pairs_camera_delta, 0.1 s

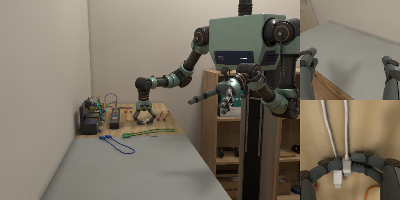R -34 137 1705, 0 96 29, -99 4 -13, 16, tips 0 -23 129, 12 10 131, -12 10 131. L 196 15 1026, -74 51 -44, -57 -14 81, 126, tips 0 75 145, 12 -74 147, -12 -74 147. Base. Camera 1228, -1 -99 -17

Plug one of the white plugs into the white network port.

R: position x=-1 y=+3 z=+1 rotation rx=+0.0 ry=+0.0 rz=+0.3 grip=-4 thumb thumb_x=+0 thumb_y=+0 thumb_z=+1 index index_x=+0 index_y=-5 index_z=+0 middle middle_x=+0 middle_y=-5 middle_z=+0 | L: position x=-1 y=+0 z=+0 rotation rx=-0.1 ry=+0.0 rz=-0.1 | base forward=+0 left=+0 turn_left=+0.0
